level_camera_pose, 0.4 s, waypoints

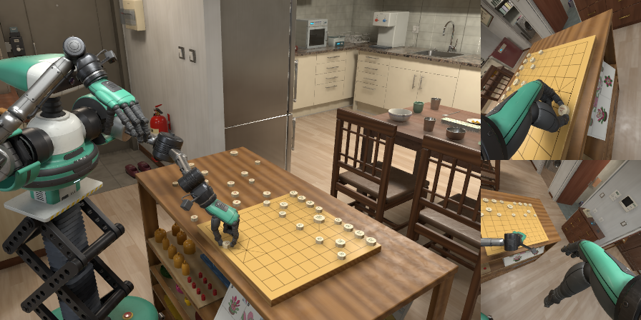R -288 323 925, 0 100 0, 93 0 -37, 96, tips 15 -12 123, 21 106 124, 4 106 125, -13 107 122, -28 104 102. L -55 708 1001, -1 100 -1, -98 0 22, 9, tips 15 -31 124, 15 -64 125, 7 -45 62, -10 -43 56, -22 -42 51. Base. Camera 751, -1 40 92, 100 2 0
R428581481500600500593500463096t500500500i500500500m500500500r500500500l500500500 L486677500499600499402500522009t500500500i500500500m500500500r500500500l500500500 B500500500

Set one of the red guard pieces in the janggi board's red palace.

L486678500499600499402500522000t501487496i502513496
